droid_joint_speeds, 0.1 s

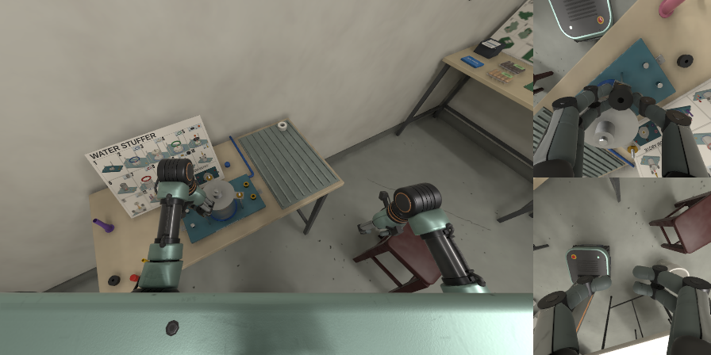R joints -13 31 116 31 -98 99, 350 -348 970, 1 1 -100, 7 -100 0, 26, tips 0 -22 130, 12 21 131, -12 21 131. L joints 4 -1 102 0 -105 -104, 434 230 959, 0 -1 -100, 24 97 -1, 24, tips 0 21 145, 12 -21 146, -12 -19 147. Torso joints 906. Base. Head 0 57. Camera 121 -2 1654, 54 0 -84, 0 -100 0

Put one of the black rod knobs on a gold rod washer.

[0.00, 0.00, 0.00, 0.00, 0.00, 0.00, 0.79, 0.000, 0.000, 0.000, 0.000, 0.000, 0.000, 0.000, 0.000, 0.000, 0.00, 0.00, -0.01, 0.00, -0.01, -2.08, 0.93, 0.000, 0.000, 0.000, 0.000, 0.000, 0.000, 0.000, 0.000, 0.000, 0.000, 0.000, 0.000, 0.00, 0.00, 0.00]
